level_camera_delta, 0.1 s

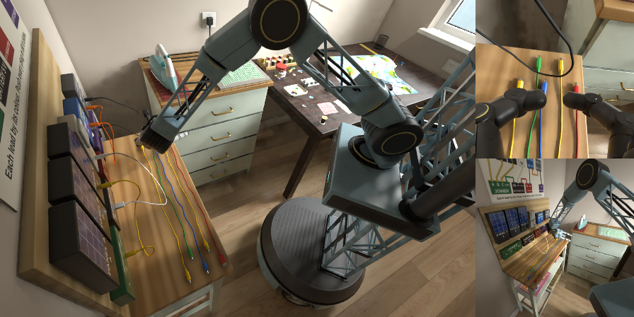R -275 703 712, -29 67 69, 88 -10 47, 20, tips 0 -23 157, 30 125 157, 0 20 160, -30 123 158. Base. Camera 1519, 8 75 66, 99 -10 0

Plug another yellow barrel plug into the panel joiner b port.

R467518486502501501500t500500500i500500500m500500500r500502499 B500500500
